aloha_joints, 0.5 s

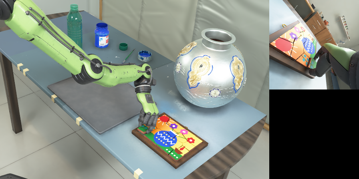R joints 16 39 47 -101 99, 277 -583 38, -34 12 -93, -62 -77 13, 21, tips 14 22 124, 15 72 125, 6 44 66, -10 42 58. Torso joints 774. Base. Camera -711 -777 932, 79 20 -58, 30 -95 8
[0.283, 0.675, 0.815, -1.757, 1.734, 0.22, 0.014, 0.022, 0.124, 0.015, 0.072, 0.125, 0.006, 0.044, 0.066, -0.010, 0.042, 0.058, 0.774, 0.000, 0.000, 0.000]

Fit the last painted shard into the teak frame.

[0.288, 0.674, 0.802, -1.741, 1.738, 0.27, 0.014, 0.018, 0.124, 0.015, 0.075, 0.126, 0.006, 0.044, 0.065, -0.010, 0.042, 0.057, 0.774, 0.000, 0.000, 0.000]
